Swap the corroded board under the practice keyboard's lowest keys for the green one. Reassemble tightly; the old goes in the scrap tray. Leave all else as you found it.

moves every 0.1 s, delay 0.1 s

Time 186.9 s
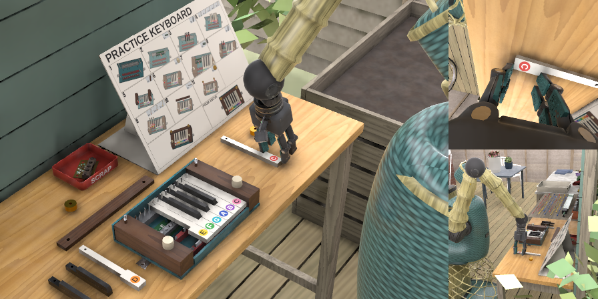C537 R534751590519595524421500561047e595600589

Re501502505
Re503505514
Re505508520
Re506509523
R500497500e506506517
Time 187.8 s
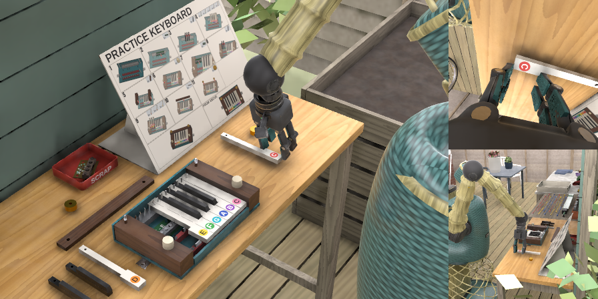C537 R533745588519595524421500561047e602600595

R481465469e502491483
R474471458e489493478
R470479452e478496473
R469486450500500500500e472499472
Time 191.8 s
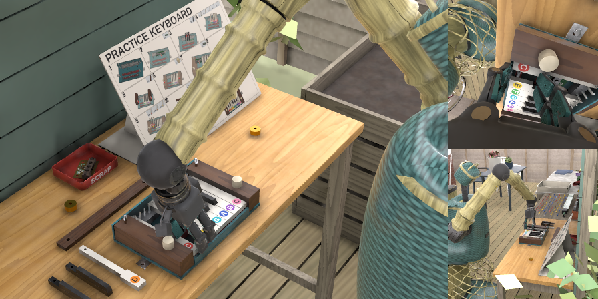C537 R486745511520595525420501560054e550616556

hold
R500492500
R500484500500499500500e507495504
R499477499498495500500e509495511
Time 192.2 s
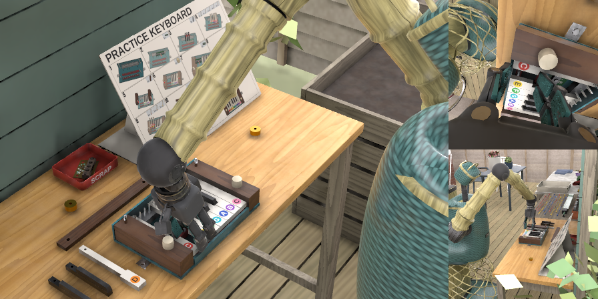C537 R486742511520595525420500560055e551615557

R494475498496487499471e506499518
R478475495492474497500e494511528
R461479491488462496500e481525535
R448489490486456496500e471537534
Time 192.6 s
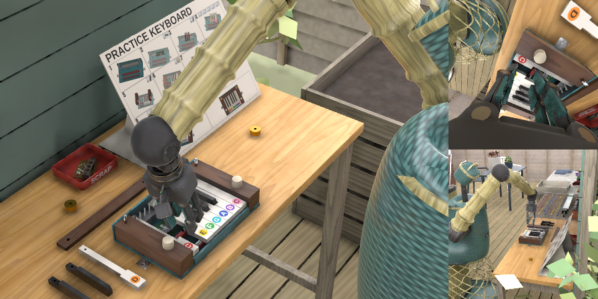C537 R477732509515597520404509527026e549619568

R444499489486453498500e465545528
R443508487487451500500e463550522
R446515488489452501500e465552516
R454522490491456502500e469549512
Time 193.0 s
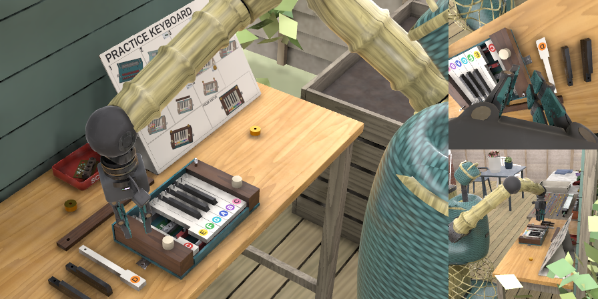C537 R456733505508599510407511465026e538634576

R463526492492462503500e476543511
R477524494494471504500e484531510
R489520497496480503500e492520509
R497511499498490502500e497509506
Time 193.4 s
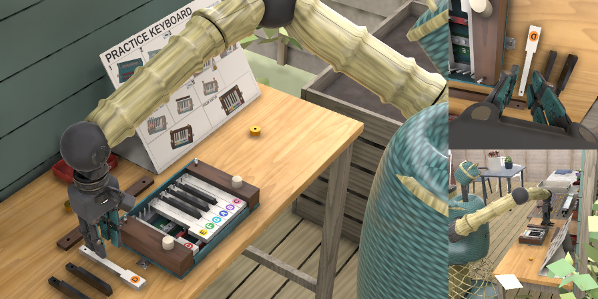C537 R443744502502600502437503422026e526654581

Re500503503
hold
hold
R500502499
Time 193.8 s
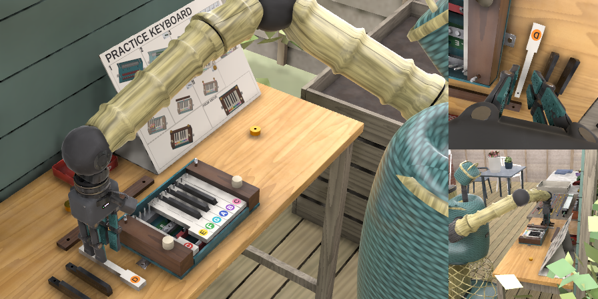C537 R443745502501600501439502420026e526655582

R500505499
R501510499
R501514500
R500516500
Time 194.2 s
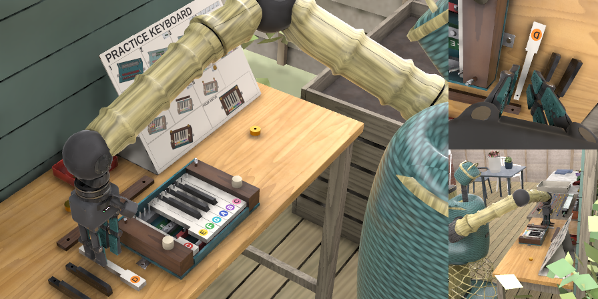C537 R443748501501600501439502421026e526656582

R500516500e496509501
R500511499
R500505500
hold
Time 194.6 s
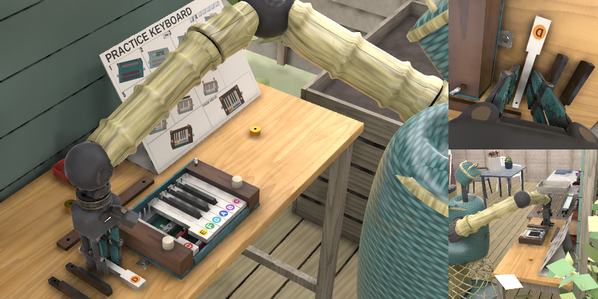C537 R443753501501600501439502421026e524659582

hold
R500500500500499500474
hold
hold
hold
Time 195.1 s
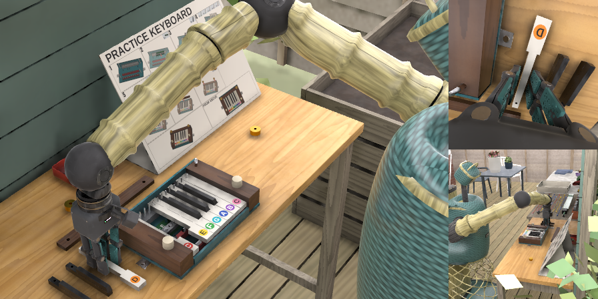C537 R443753502501600501440502420012e524659582

hold
hold
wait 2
R501491500
R502481500
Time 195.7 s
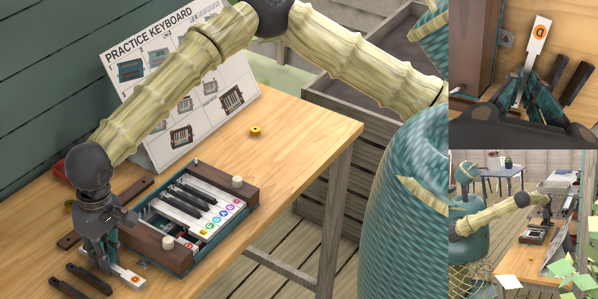C537 R443752502501600501440502420012e525658582

R506467504e511484507
R512459509e516481514
R523458518499500500500e525475524
R535464526e533473532
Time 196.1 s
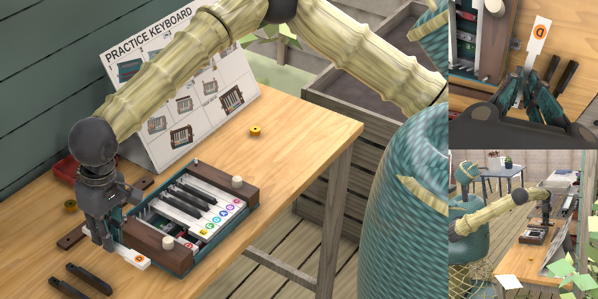C537 R447739504500600501440501420012e529652585

R543478533e536479539
R545494534e534487541
R539510530e527495535
R529519522500500499500e518501526
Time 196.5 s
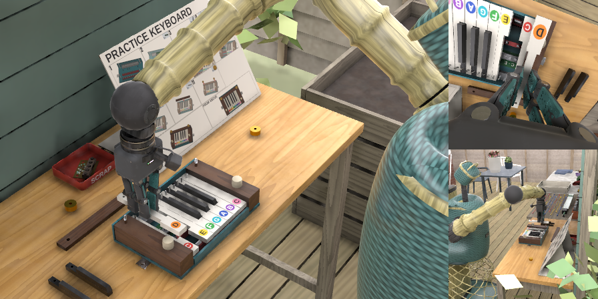C537 R464731518499600500440500420012e543643601

R517521513e508505515
R508518506e501506508
R503511502e499504503
R501504500
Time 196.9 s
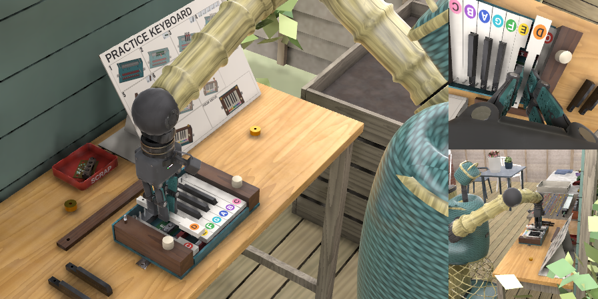C537 R471740523500600500440500420012e548644608

hold
hold
hold
R501502499
R501505499501499501500
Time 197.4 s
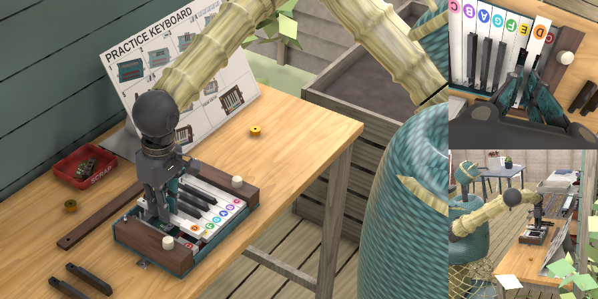C537 R471740523500600500440500420012e548645608

R500508499
R500510500500500500500
R500511500
R500511500
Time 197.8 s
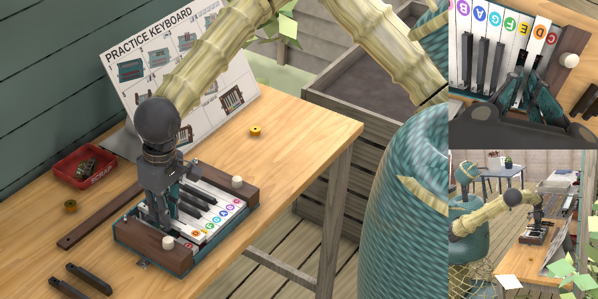C537 R471744523500600501440501420012e547645608

R499509500
R500506500e497505502
R500504500
hold
